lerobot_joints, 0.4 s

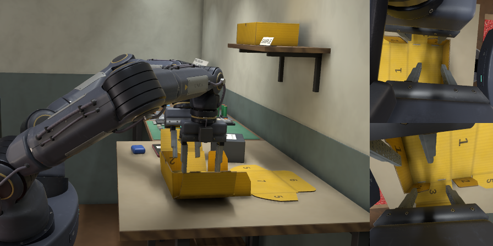R joints 13 50 62 83 -56 91 -36, 494 -76 79, -2 0 -100, 100 0 -2, 74. L joints 20 51 72 91 -49 73 -31, 468 6 96, 1 -38 -93, -100 -1 0, 50. Torso joints 390. Base. Camera 287 -1143 404, 15 97 -19, 99 -14 3
{"right_j1.pos": 12.9, "right_j2.pos": 50.4, "right_j3.pos": 61.9, "right_j4.pos": 82.7, "right_j5.pos": -56.4, "right_j6.pos": 90.5, "right_j7.pos": -35.6, "right_grip.pos": 68, "left_j1.pos": 20.1, "left_j2.pos": 51.2, "left_j3.pos": 71.7, "left_j4.pos": 90.7, "left_j5.pos": -49.1, "left_j6.pos": 73.3, "left_j7.pos": -31.2, "left_grip.pos": 45, "t1.pos": 389.9, "forward.pos": 0.0, "left.pos": 0.0, "turn_left.pos": 0.0}

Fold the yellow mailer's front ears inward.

{"right_j1.pos": 13.9, "right_j2.pos": 50.4, "right_j3.pos": 61.5, "right_j4.pos": 85.5, "right_j5.pos": -57.7, "right_j6.pos": 88.0, "right_j7.pos": -34.6, "right_grip.pos": 69, "left_j1.pos": 25.3, "left_j2.pos": 49.3, "left_j3.pos": 74.1, "left_j4.pos": 103.1, "left_j5.pos": -49.4, "left_j6.pos": 66.0, "left_j7.pos": -25.6, "left_grip.pos": 45, "t1.pos": 389.1, "forward.pos": 0.2, "left.pos": 0.0, "turn_left.pos": 0.0}
